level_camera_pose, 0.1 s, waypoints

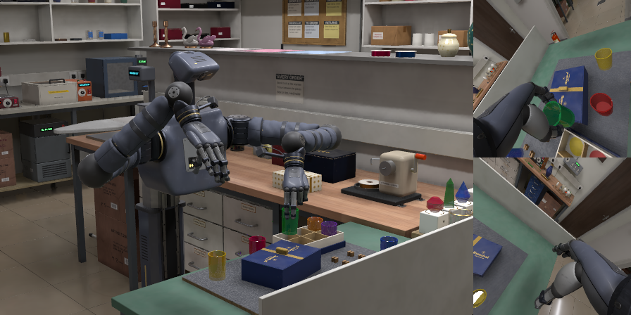R -72 381 1619, 0 100 0, 67 0 -74, 96, tips 15 -12 123, 21 106 124, 4 106 125, -13 107 122, -28 104 102. L 155 566 1876, 0 100 -1, 3 1 100, 45, tips 15 -14 124, 24 -74 125, 7 -74 125, -10 -42 56, -22 -42 52. Base. Camera 737, 0 21 98, 100 1 0
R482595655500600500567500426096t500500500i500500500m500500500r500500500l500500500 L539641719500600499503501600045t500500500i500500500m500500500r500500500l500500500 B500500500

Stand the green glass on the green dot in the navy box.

L545643736500600500501500600031t501487499i499506499m500506499r501500500l501501501
